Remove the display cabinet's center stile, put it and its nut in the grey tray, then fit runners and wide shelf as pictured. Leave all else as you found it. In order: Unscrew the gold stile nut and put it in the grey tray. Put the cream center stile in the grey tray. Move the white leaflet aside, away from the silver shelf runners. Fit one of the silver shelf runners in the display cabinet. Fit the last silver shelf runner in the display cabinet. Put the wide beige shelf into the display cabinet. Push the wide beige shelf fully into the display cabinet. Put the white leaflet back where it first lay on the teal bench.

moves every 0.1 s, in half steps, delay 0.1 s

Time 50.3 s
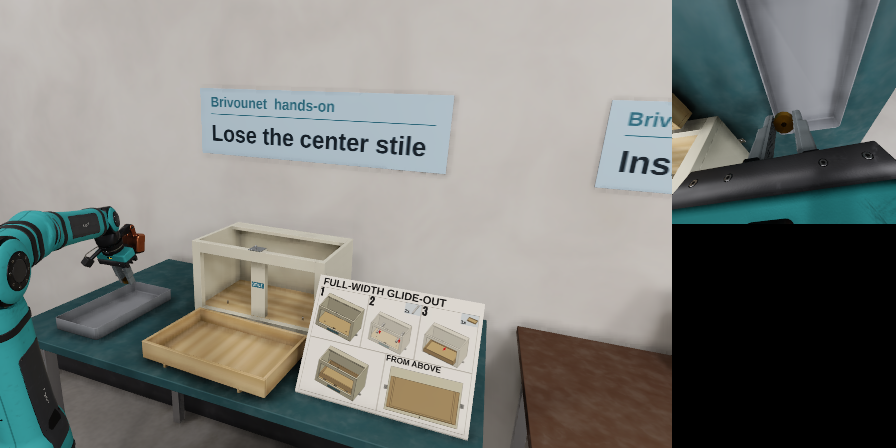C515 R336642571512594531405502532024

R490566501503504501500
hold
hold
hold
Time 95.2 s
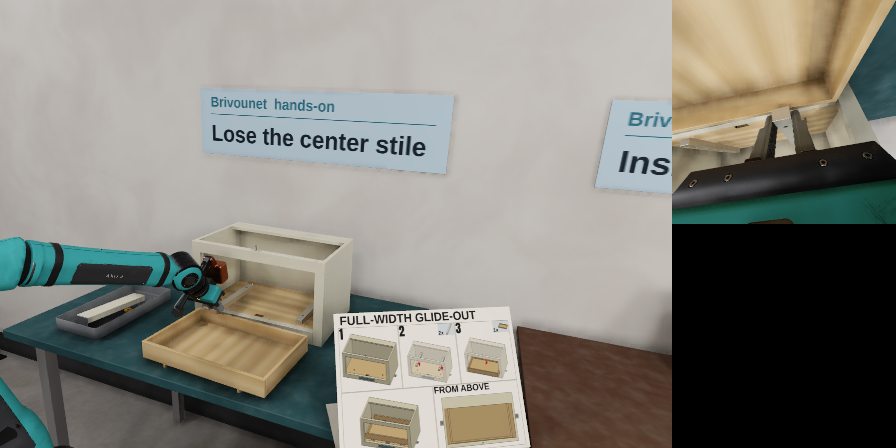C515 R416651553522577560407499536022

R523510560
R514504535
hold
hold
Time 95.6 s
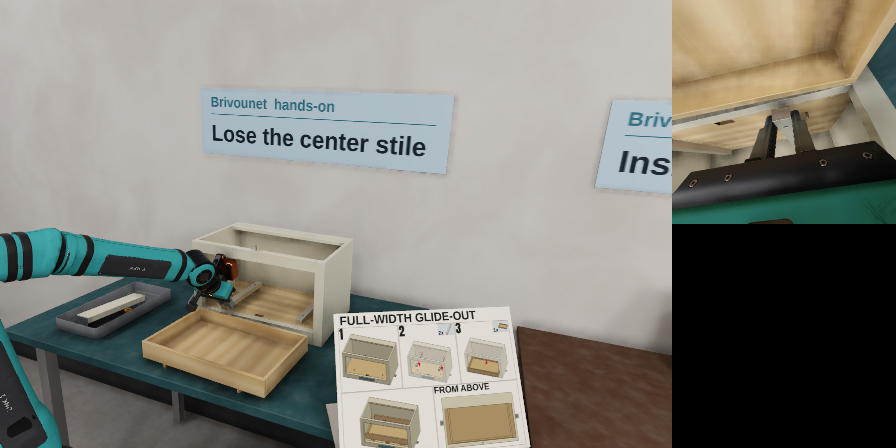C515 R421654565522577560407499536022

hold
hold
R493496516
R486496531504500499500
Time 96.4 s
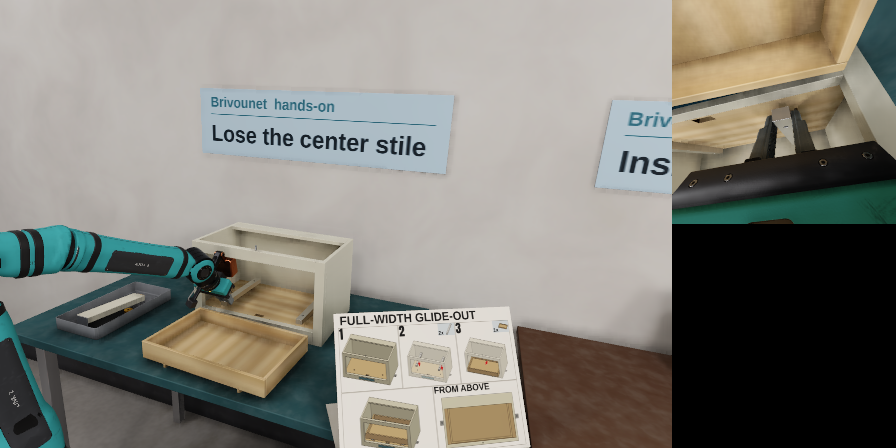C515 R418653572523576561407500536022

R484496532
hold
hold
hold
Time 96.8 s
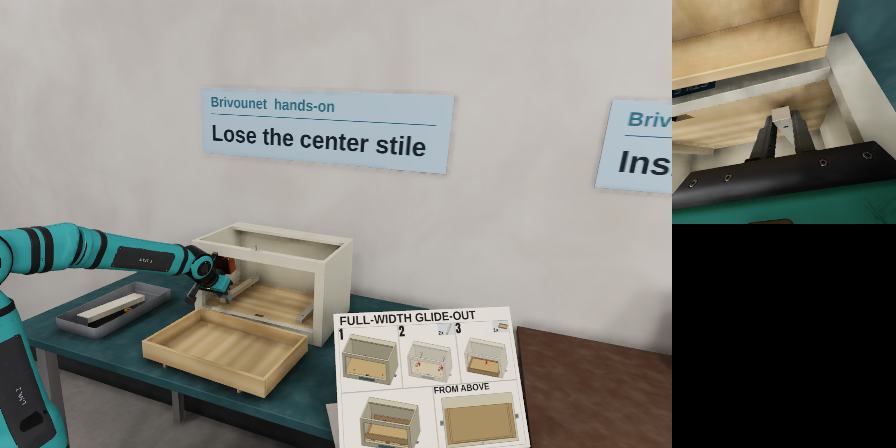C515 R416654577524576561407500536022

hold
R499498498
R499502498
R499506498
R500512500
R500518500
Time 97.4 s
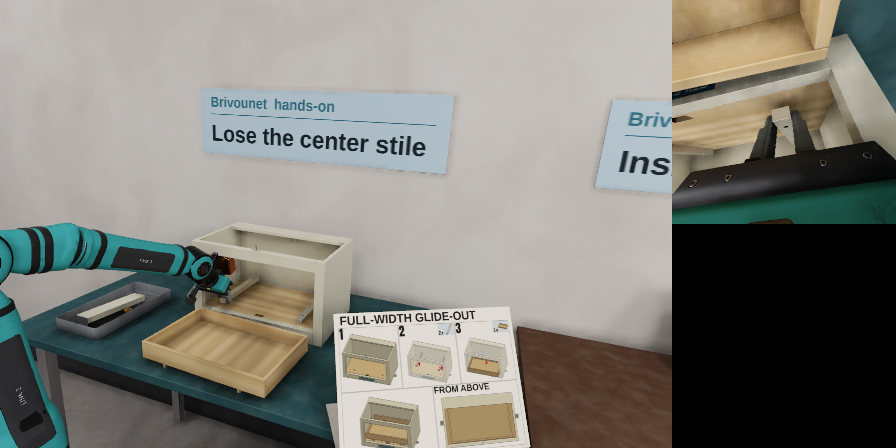C515 R416654577523576561407500536022

R499522498
R499516498
hold
hold
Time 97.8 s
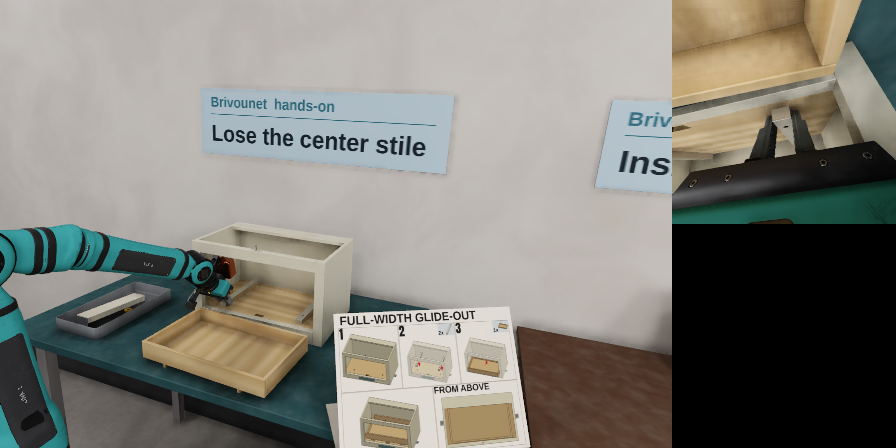C515 R416658577523576561407500536022

R499502498499500498515
R499502498499500498512
hold
hold
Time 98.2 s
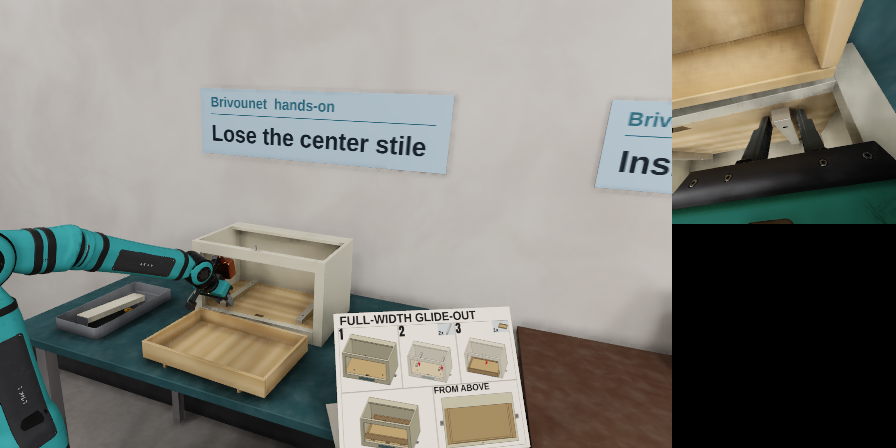C515 R416658577524576561407500536034

R499500498500500500500
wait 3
R491486471
R481472439
R473460401
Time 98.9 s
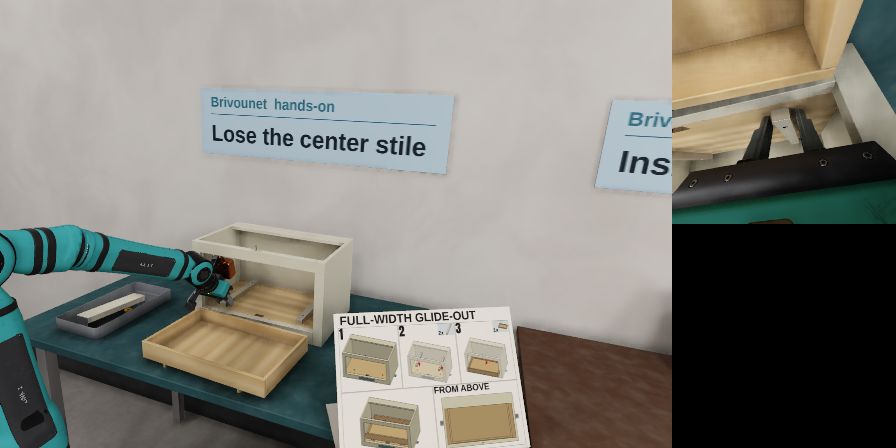C515 R416658577524576561407500536034

R470460379500502500504
R478466371498512505500
R486470375495522510500
R496474394492534516497
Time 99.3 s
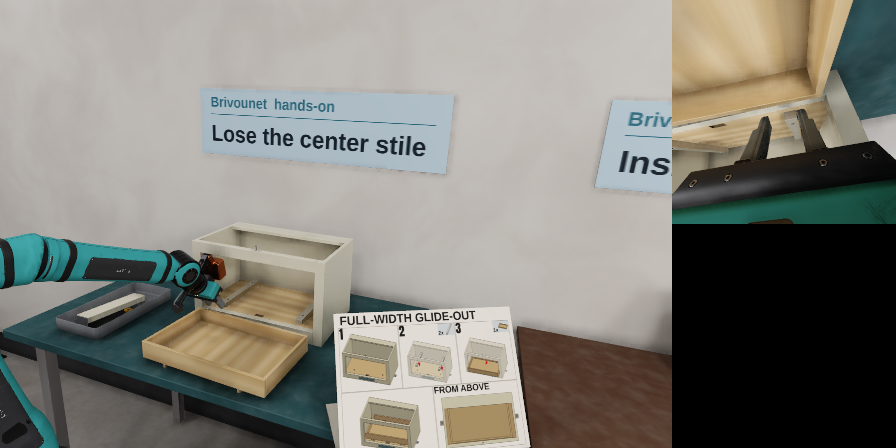C515 R411652559524575561407500537038

R506476414491540519500
R513478428490544521500
R516480435489544520500
R515480437490544521500
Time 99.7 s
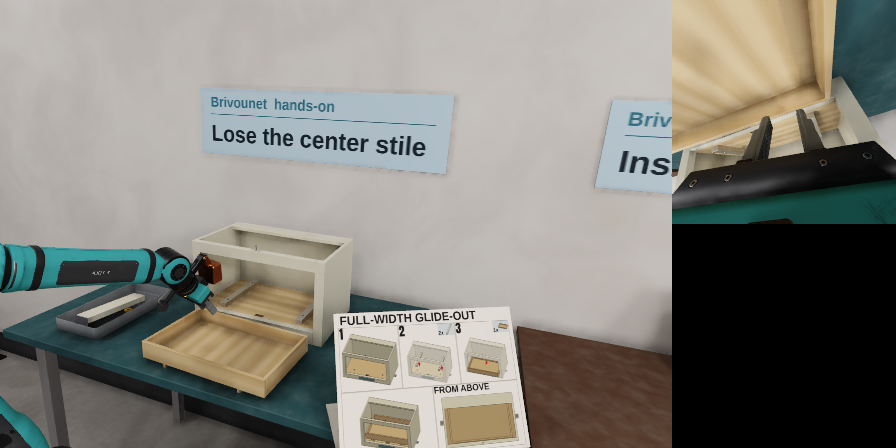C515 R411648543528580553417492556035

R514480436490544520500
R514478434492544521500
R513478436490544521500
R513478437490546521500
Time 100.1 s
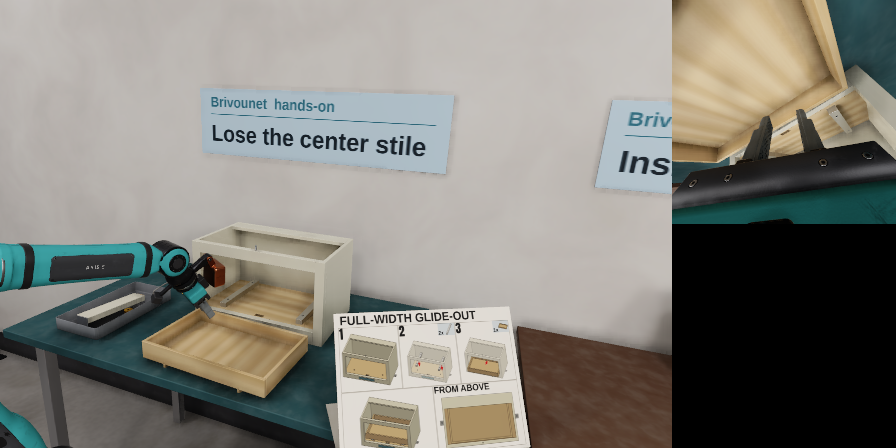C515 R413645532530586541435487575035

R513480437489546522500
R513480437489544521500
R513478436488544521500
R512478437490544522500
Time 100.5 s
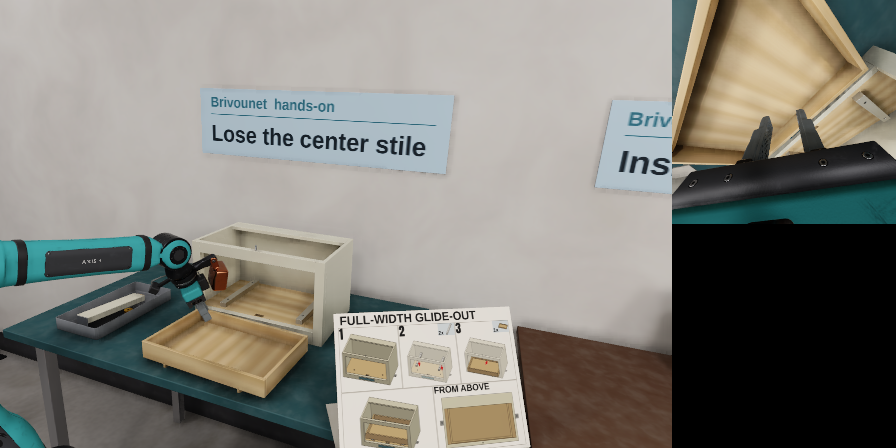C515 R415641522527592529458484589035

R512478436490544520500
R511478437490544520500
R511478437489544520500
R509478437490544521500
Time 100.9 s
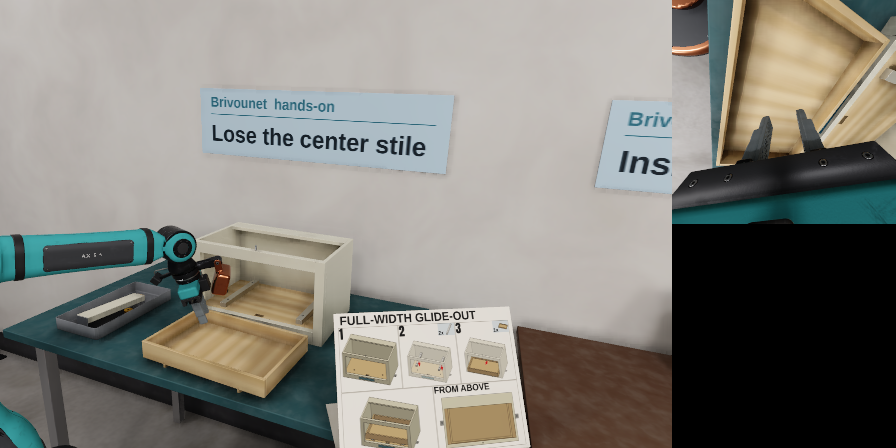C515 R417637510521596517487486598035

R510478437490546521500
R508478436489546522500
R510480438489544522500
R509482439490544521500
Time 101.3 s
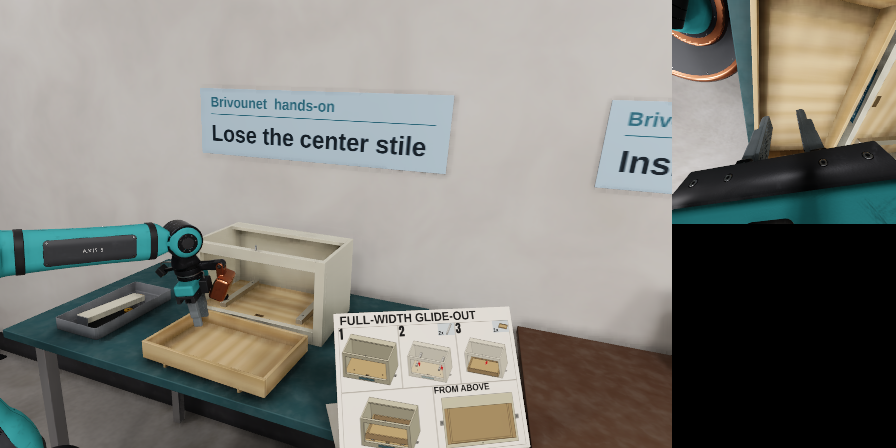C515 R418634501514599508511490599035

R510494441489542520500
R507524453492534516500
R504552467493524513500
R504552482
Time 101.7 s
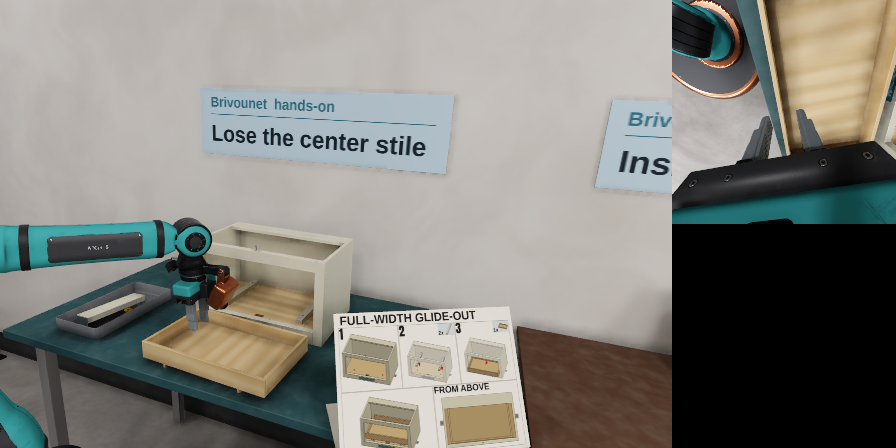C515 R420635491502600501536498593035

R501532491
hold
hold
hold
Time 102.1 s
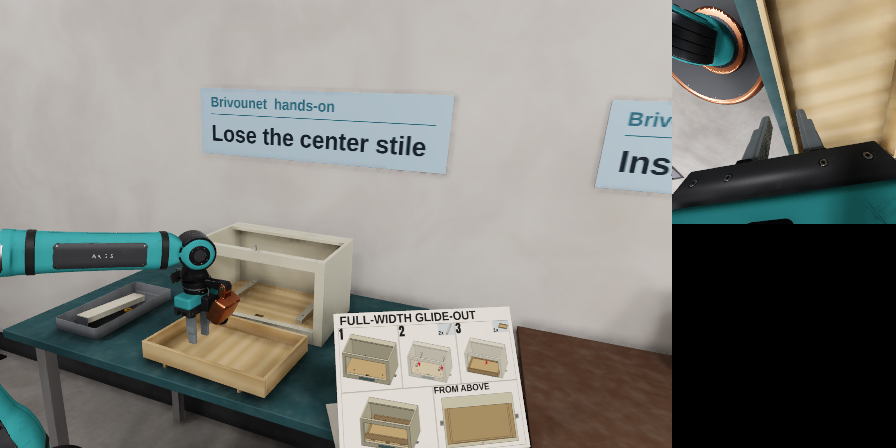C515 R420640489500600500540500592035

hold
hold
R501500497
R504500498
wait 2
R499498498
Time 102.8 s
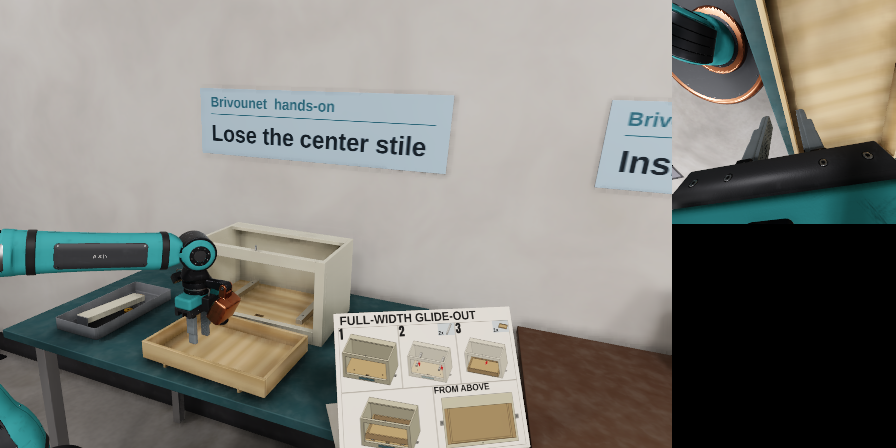C515 R420640489500600500540500592035

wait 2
R499524498500502500500
R497550499
R497578499
R497588499
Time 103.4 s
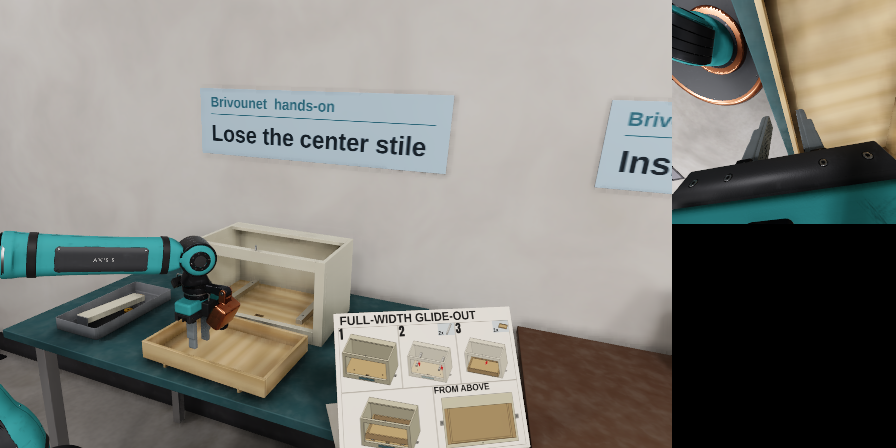C515 R420645489500600500540500592035

R497590499
R497584499
R499564498
R499544498
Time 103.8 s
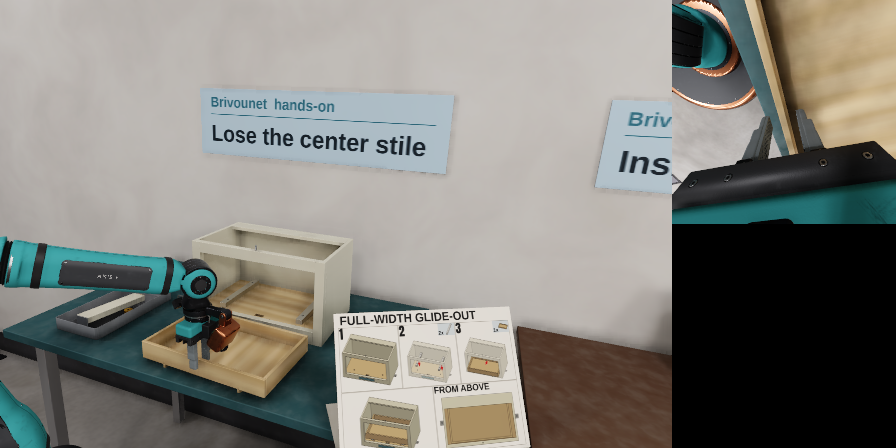C515 R420660489500600499540500592035

R502526499
R499518498
hold
R499504498
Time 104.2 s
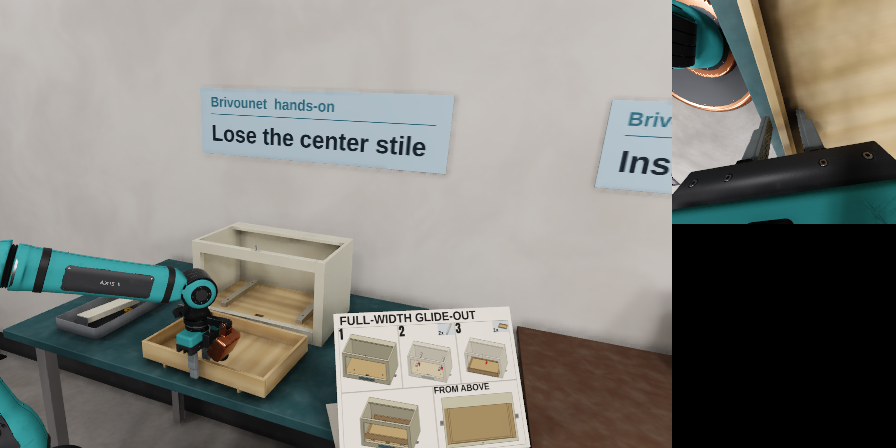C515 R420665489500600500540500592035

hold
hold
R499500498
R499498498500500500465
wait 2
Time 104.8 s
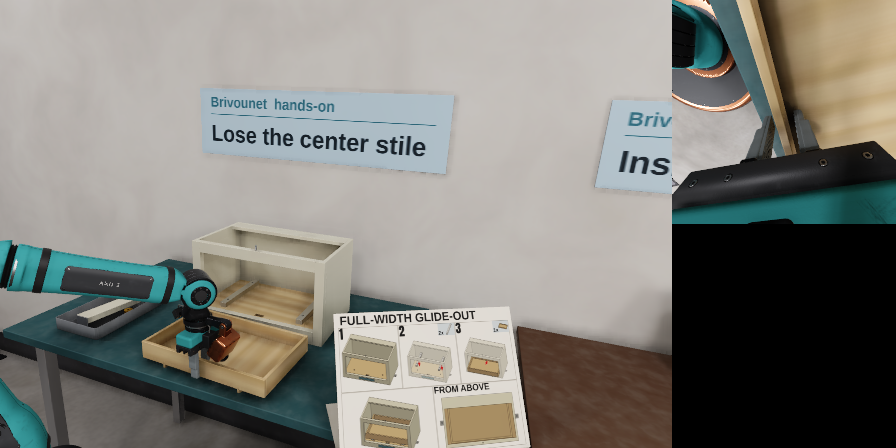C515 R420665489500600500540500592008

hold
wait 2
R501472502489500505500
R502444505478500510500
R503406507474500511500
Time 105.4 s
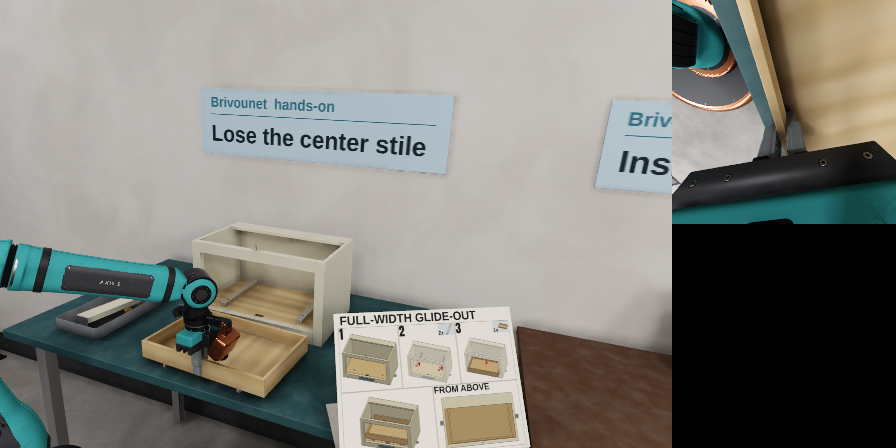C515 R420664489499600497540503591009

R505384507480500509500
R503374507493496503500
R504382509502492499500
R507422527507492497500
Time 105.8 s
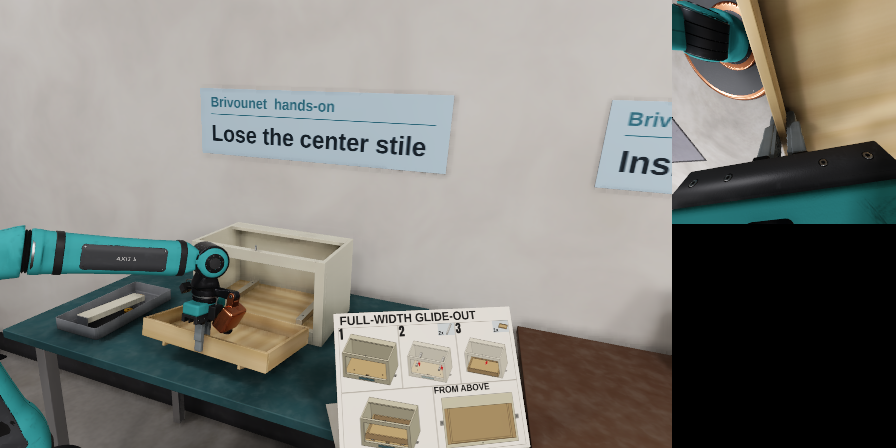C515 R421646491493598483538518591009

R516460545
R517490543507498497500
R511496528
hold
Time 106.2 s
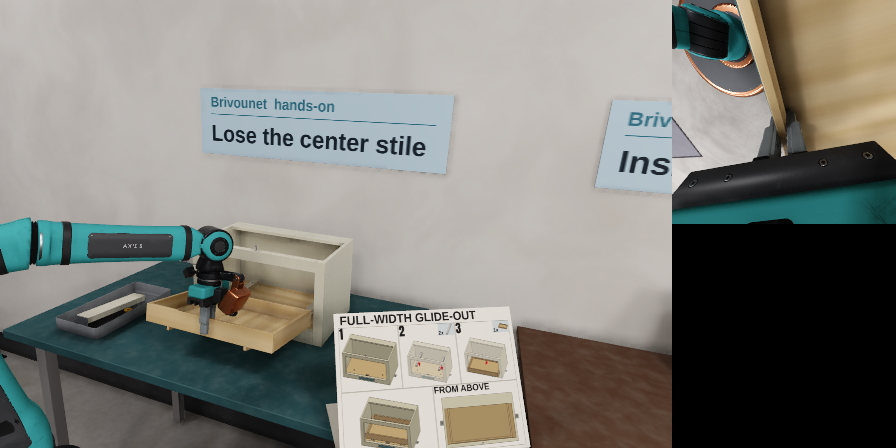C515 R423640497494599484535517592009

hold
R499492498507500497500
R500494500509500496500
hold
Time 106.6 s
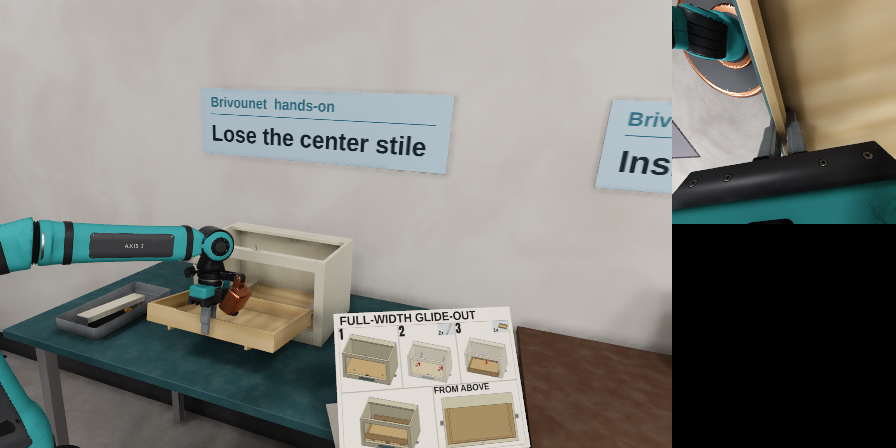C515 R423640497494599485535516592009

hold
R500492500507500497500
hold
hold
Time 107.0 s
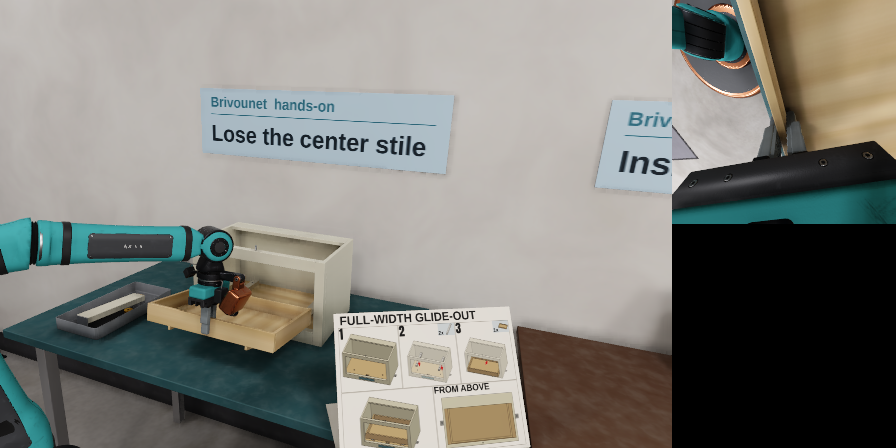C515 R423640497495599486535515592009

R507496523507500497500
R516500547509500496500
R528506577
R534510594511500496500
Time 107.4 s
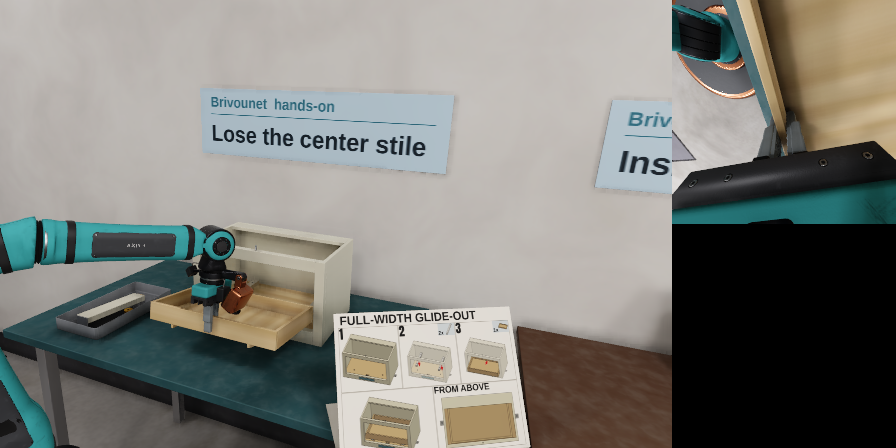C515 R424641502496599487536513592009

R538512603513500495500
R539514607515500494500
R541514606515500494500
R541516604515500494500
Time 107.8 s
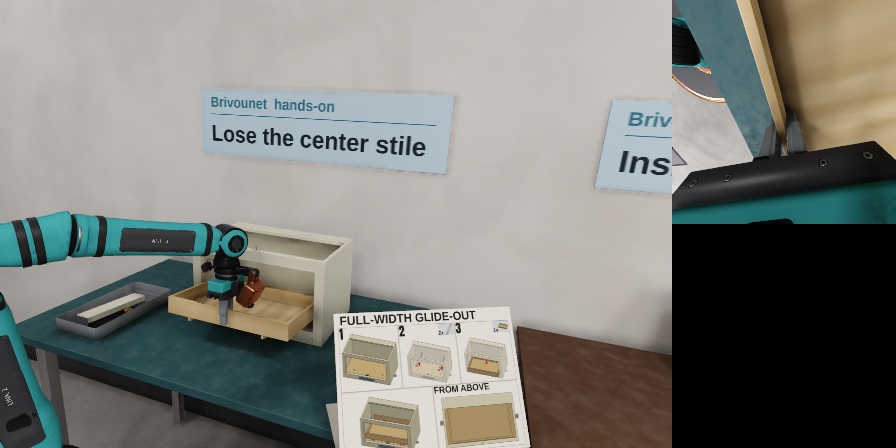C515 R431644519497600491536509593009

R538516599515500494500
R533514590515500494500
R522516562513498490500
R510516532511498489500
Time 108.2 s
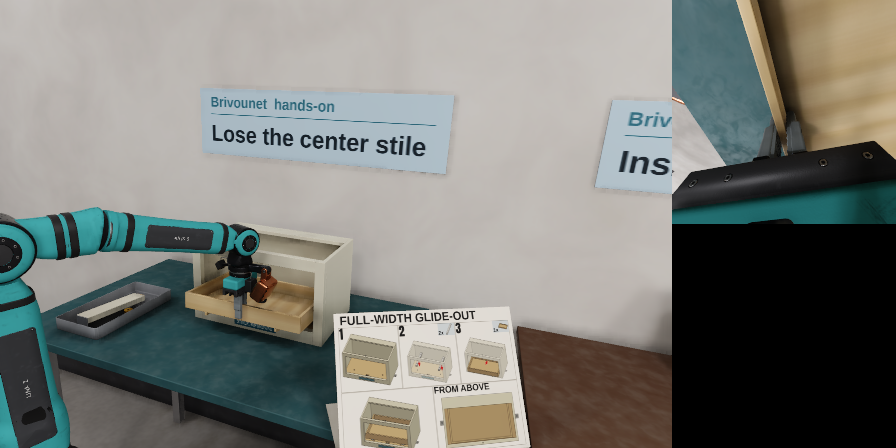C515 R437648535499600496536504593009

R497514510
R492508501
R494506500508500499500
R498506501510502503500
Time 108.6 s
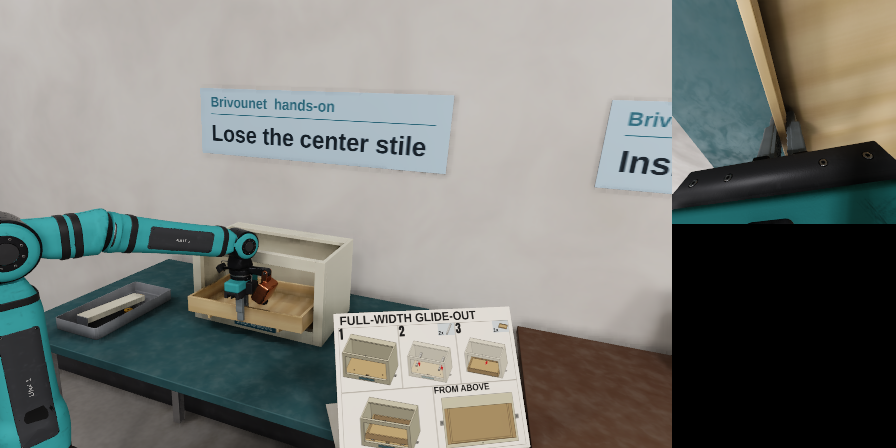C515 R438651537503600498536501593009

R500506500
R502504499507500502500
hold
hold
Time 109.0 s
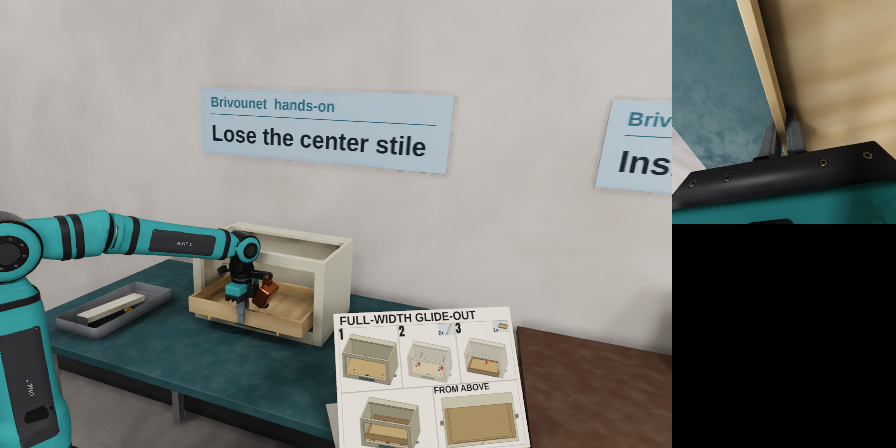C515 R438653537501600500536500593009

hold
hold
R497498499498500501521
hold
hold
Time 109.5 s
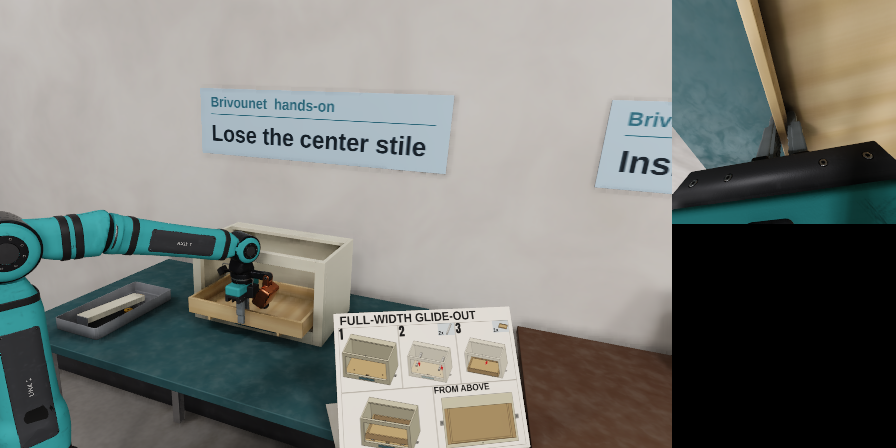C515 R438653537500600499536500593022

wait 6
R497498499
hold
hold
R497492499511500496500
R498488501525500493500
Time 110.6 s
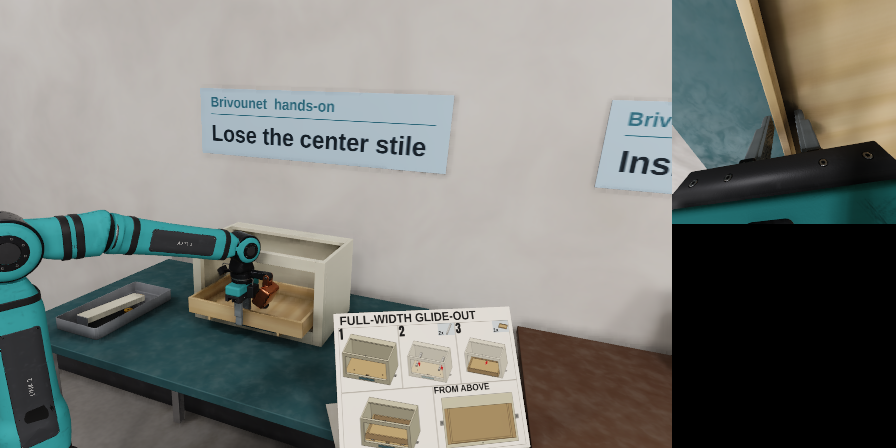C515 R438653537500600499536501593030

R500480500538500488500
R502478499543500484500
R503476501547500482500
R501478502547500482500
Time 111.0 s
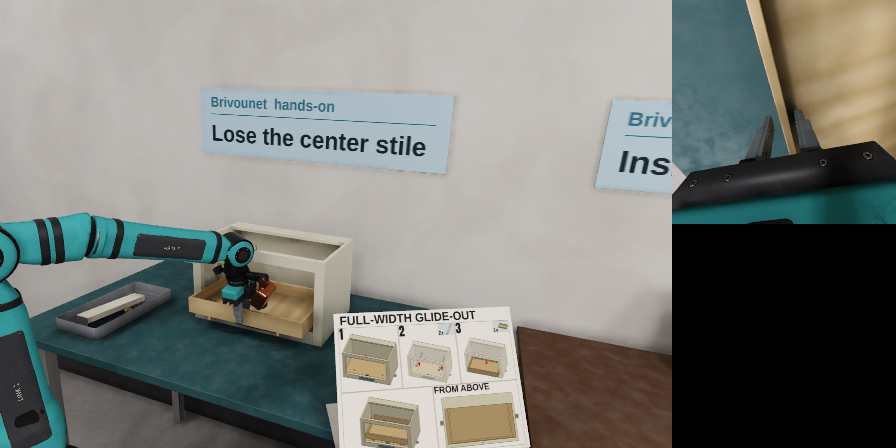C515 R438651538507598519535480591030

R500480500549500482500
R500480500549502482500
R500480500549502482500
R501480502547502482500
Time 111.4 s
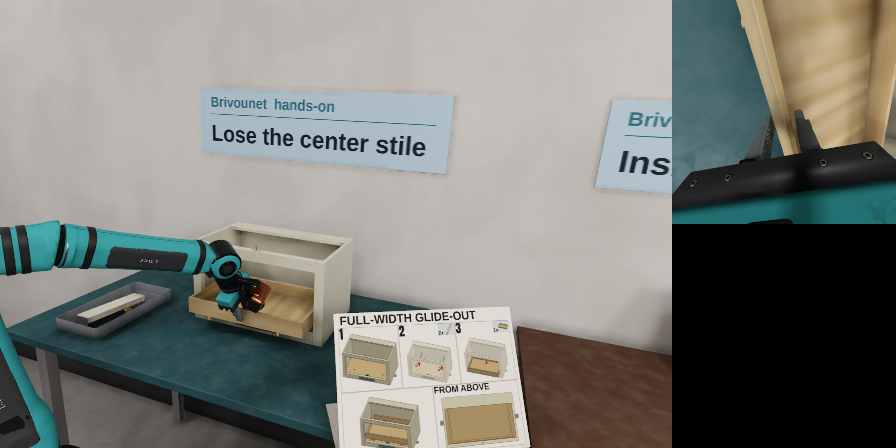C515 R438648538516588545532452582030

R501482508543500483500
R507482517539500485500
R515488537526500490500
R525492559
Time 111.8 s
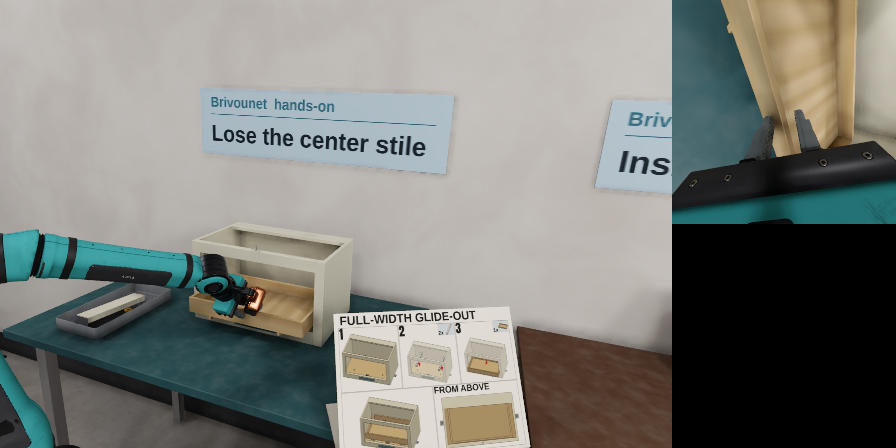C515 R439645541524571566526430566030

R529496575506500498500
R532498582
R527500575
R522498562
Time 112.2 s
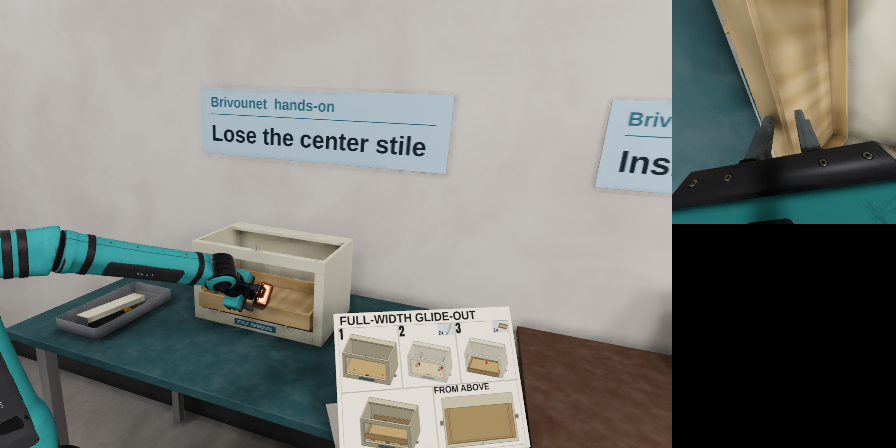C515 R444645552525570567525428565030

R518498547
R514496535
hold
R502498510
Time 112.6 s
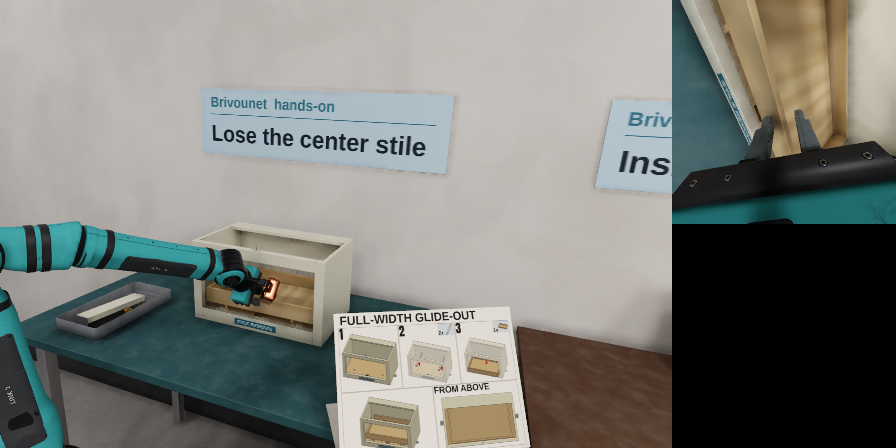C515 R447645560525570567525428565030

hold
hold
R487492473
R478486442500500500506
R471476404497500499500
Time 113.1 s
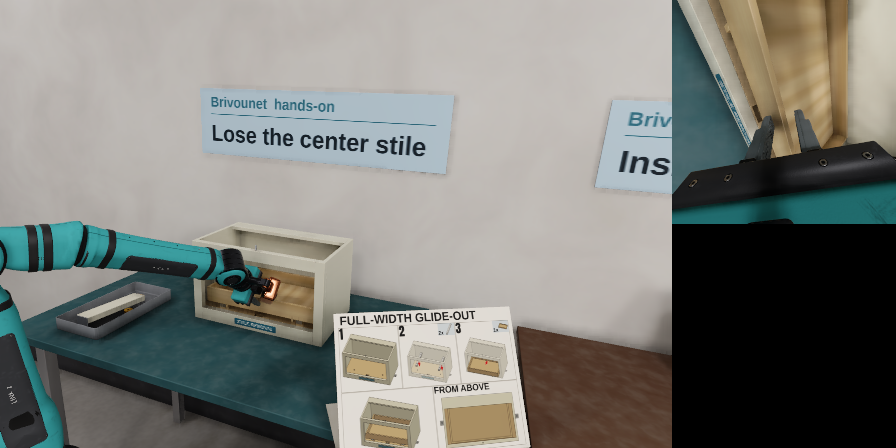C515 R446645559525570567525428565031

R478468384492498497500
R514462387483496494500
R551456398472492493500
R586452413463490492500
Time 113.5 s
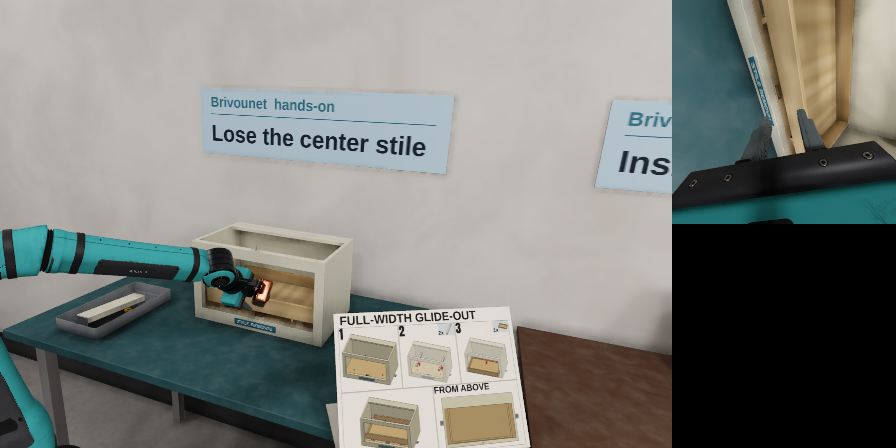C515 R445639541526573564523431569036

R603448420460490492500
R610446425458490491500
R610446425458490489500
R612446425457488490500
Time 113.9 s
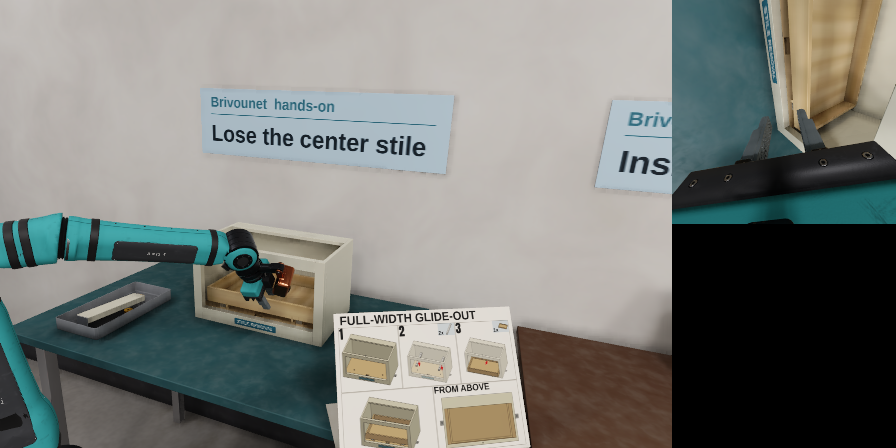C515 R461631528526584548515447584036

R611446425458488489500
R611444425456490490500
R611444426457490488500
R611442425457490489500
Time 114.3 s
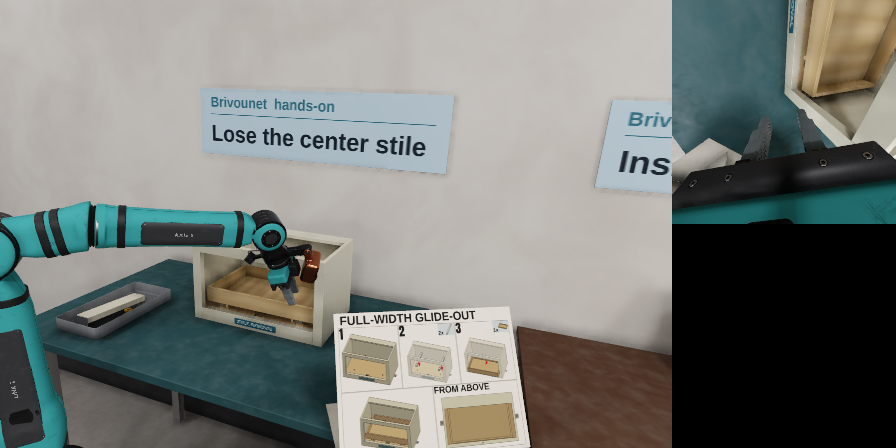C515 R480622516528591529506468595036

R612442425457490488500
R611442426458490490500
R611442426458490489500
R610442426458488488500
